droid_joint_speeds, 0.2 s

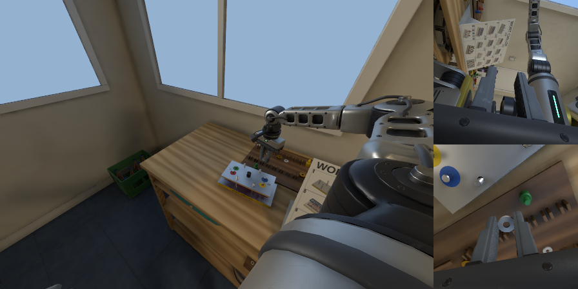R joints 84 93 -102 91 -90 72 93, 329 -549 890, 0 0 -100, 100 -8 0, 20. L joints 102 51 -148 107 -158 -66 125, 302 102 1000, -32 -95 0, -1 0 100, 25. Torso joints 437. Base. Camera 105 -58 1326, 60 -54 -59, -67 -75 0

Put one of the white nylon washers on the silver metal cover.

[0.00, -0.31, 0.14, 0.25, -0.10, 0.15, 0.58, 1.00, 0.00, 0.00, 0.00, 0.00, 0.00, 0.00, 0.00, 0.78, 0.000, 0.000, 0.000, 0.00]
